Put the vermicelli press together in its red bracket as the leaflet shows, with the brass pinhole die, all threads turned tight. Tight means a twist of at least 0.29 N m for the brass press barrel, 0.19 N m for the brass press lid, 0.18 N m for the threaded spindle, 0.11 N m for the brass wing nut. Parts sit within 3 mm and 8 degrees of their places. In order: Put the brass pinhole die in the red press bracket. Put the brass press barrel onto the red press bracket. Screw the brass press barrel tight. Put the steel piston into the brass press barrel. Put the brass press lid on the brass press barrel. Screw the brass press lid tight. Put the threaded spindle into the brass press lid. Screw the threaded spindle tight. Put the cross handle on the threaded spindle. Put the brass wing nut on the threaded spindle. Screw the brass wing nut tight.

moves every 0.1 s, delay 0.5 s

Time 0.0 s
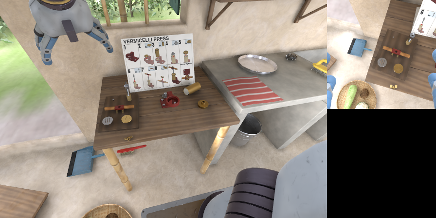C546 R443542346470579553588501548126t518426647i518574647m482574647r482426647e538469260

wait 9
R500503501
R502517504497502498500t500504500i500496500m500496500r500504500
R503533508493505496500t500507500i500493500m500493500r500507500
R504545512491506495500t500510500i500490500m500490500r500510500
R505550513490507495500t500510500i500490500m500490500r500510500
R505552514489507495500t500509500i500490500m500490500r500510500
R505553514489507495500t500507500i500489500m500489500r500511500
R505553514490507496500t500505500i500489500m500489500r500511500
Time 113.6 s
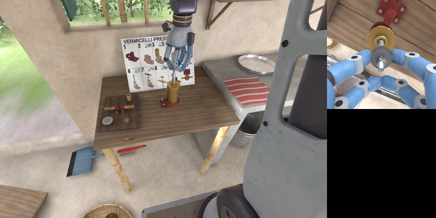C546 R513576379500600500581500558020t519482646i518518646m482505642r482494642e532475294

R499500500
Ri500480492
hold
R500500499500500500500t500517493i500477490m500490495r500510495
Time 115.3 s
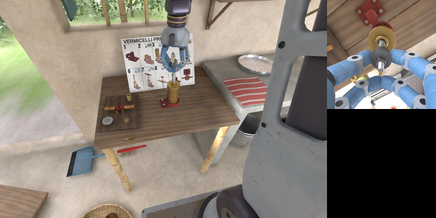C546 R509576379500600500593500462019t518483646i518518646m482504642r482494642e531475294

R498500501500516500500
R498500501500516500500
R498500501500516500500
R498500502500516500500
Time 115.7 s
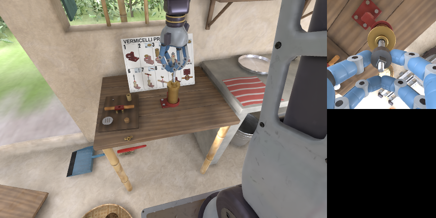C546 R508576379500600500581500441019t518483646i518517646m482504642r482494642e530476295

R498500502500515500500
R499500501500510500500
hold
hold
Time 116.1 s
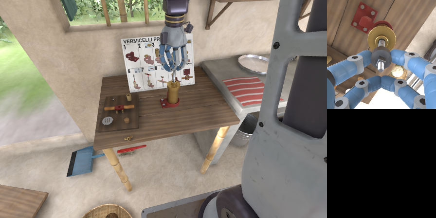C546 R507576380500600500564500423019t518483646i518517646m482504642r482494642e530476295

R499500500500501500500t501523489i499468484m500480488r500520488
R499500500500503500500t500508497i500488496m500493497r500507497
Rt500499500i500500501m500500501r500500501
R500500499500499501500i500501500m500501500r500499500
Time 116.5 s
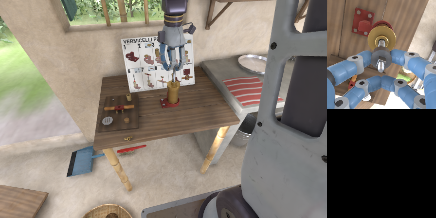C546 R506576381500600500548500412019t518483646i518517646m482504642r482494642e530476296

R500500499500497501500
R500500499500494500500t500500499i500500499m500500499r500500499
R501500498500484499500t500498499i500502499m500502499r500498499
R503500497500473500500t500497500i500503500r500498500
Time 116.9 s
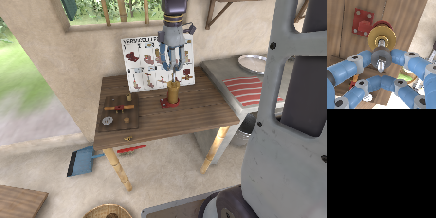C546 R506576381500600500546500411019t518482646i518518646m482505642r482494642e529476296

R504500496500464500500t500497500i500503500m500502500r500498500
R505500496501459500500t500499500i500501500m500505501r500495501
R506500497501457500500m500510503r500491503
R507500498500457499500t500501501i500499500m500511504r500490504
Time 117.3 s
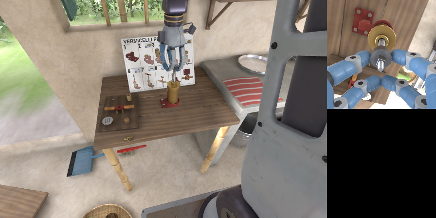C546 R506576381500600500550500413024t518480646i518520647m482507643r482492642e530476296

R506500499500456499500m500509503r500492503
R506500500500457500500m500506502r500495502
R507500501500460500500t501500500
R506500502501464500500
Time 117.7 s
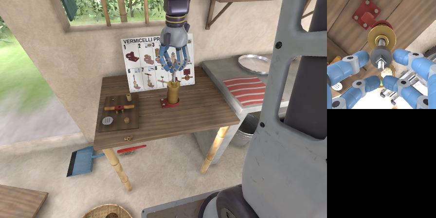C546 R508576379500600500586500448029t518477646i518523647m482509642r482490642e530476294

R503500501501478500500r500499500
hold
hold
R500499500t500502500i500499500m500499500r500502500
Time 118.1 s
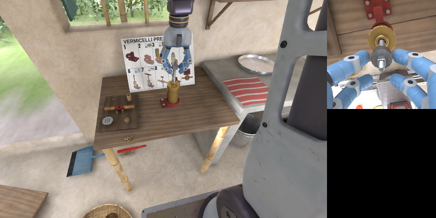C546 R511576379500600500599500511028t518478647i518522646m482520646r482480646e531475294

R500499500500501499500t500505500i500495500m500496500r500505500
R500499500500502499500
Rt500501500i500495500m500496500r500505500
R500500500500502500500i500500499m500496500r500505500
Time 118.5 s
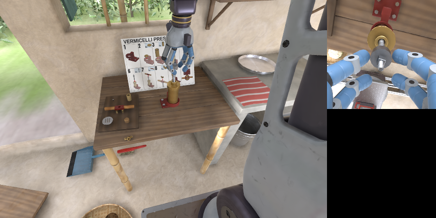C546 R512576379499600500590500544028t519478647i518522646m482521646r482479646e532475294

Rt500500499i500500499m500496500r500505500
R499500500500502500500m500496500r500505500
Rm500495500r500505500
R500500500500501500500i500501500r500505500
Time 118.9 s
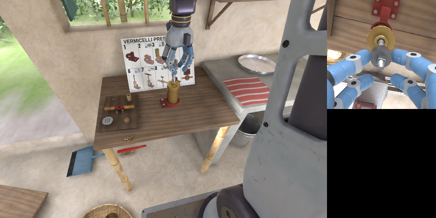C546 R512576379500600500591500543023t519480647i518520647m482519646r482482646e532475294

R500500500500502500500m500495500r500505500
Rm500495500r500505500
R500500500500502500500m500495500r500505500
Rm500495500
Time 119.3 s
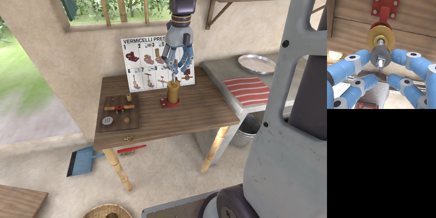C546 R512576379500600500592499540025t519479647i518520646m482514646r482487647e532475294

R500500500500502500500t500505499i500493498m500493497r500507497
R499500499500508500500t500516494i500477491m500478488r500522487
R498500499500514500500t500526487i500464481m500466476r500535475
R497500499500516500500t500528486i500463479m500464473r500537472
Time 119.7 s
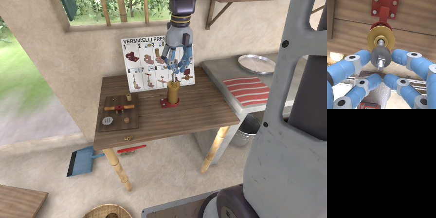C546 R512576379500600500592499538025t519479647i518521646m482509647r482493647e532475294

R497499500500516501500t500528485i500463478m500464473r500537472
R498499500500516501500t500527486m500464474
R498499500500516500500
R498499500500517500500
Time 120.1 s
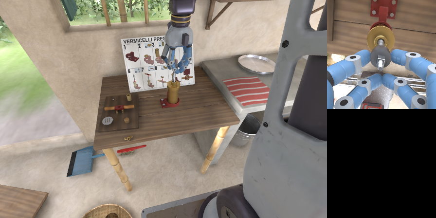C546 R512576379501600500595499532021t519481646i518518646m482506646r482495646e532475293

R498499500500516500500
R498499500500512500500
R499499500500508500500
R500500500500498500500
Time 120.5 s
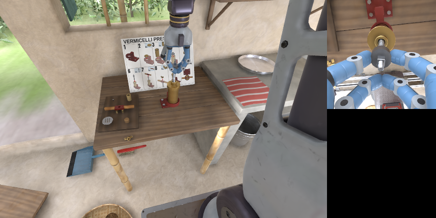C546 R511576379500600500600500509019t518482646i518517645m482505645r482496646e531475294

hold
hold
Ri499462478
Ri499462478
